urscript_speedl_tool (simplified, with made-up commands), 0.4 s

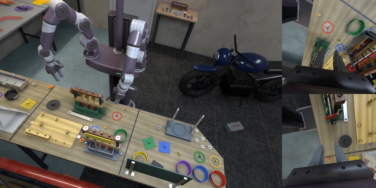R -470 909 842, 19 98 -5, -26 0 -97, 36. L -48 890 669, -26 97 0, 1 0 -100, 30. Base. Camera 1132, 10 77 64, 99 -13 0

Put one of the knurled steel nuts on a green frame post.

right: speedl(in_tool([-0.229, -0.020, 0.078, 0.02, -0.19, 0.00]), a=5)
right: rq_move(159)
left: speedl(in_tool([0.000, 0.000, 0.000, 0.00, 0.00, 0.00]), a=5)
left: rq_move(173)
set_base([0.000, 0.000, 0.000])
